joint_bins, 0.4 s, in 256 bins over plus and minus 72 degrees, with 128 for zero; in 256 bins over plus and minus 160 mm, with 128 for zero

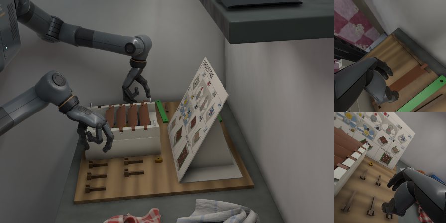R joints -9 38 -57 131 -25 -86 79, 356 -123 122, 1 -1 -100, 96 -28 1, 45, tips 17 16 123, 26 77 125, 6 77 124, -13 41 66. L joints 19 55 -32 93 62 -93 -155, 501 392 83, 41 -1 -91, 91 0 41, 44, tips 17 -17 123, 26 -77 124, 6 -77 124, -13 -40 66. Torso joints 788. Base. Camera 496 -1497 741, 5 93 -36, 100 -8 -5

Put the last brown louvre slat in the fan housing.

128 128 128 128 128 128 128 119 128 128 128 128 128 128 128 128 128 128 128 128 128 126 126 124 126 131 126 117 128 128 128 128 128 128 128 128 128 128 128 128 128 128 128 128
